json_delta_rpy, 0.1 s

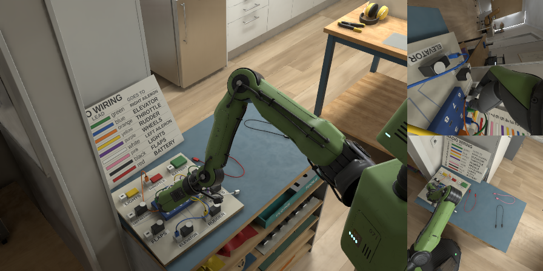R 496 -454 953, 25 -61 -75, 93 36 1, 1, tips 15 36 124, 16 59 125, 7 45 63, -10 43 55. Base. Camera 595 352 1941, -22 -72 -66, -94 33 -4

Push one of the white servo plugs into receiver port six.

{"arm": {"position": {"x": -0.2, "y": -0.7, "z": -1.7}}}
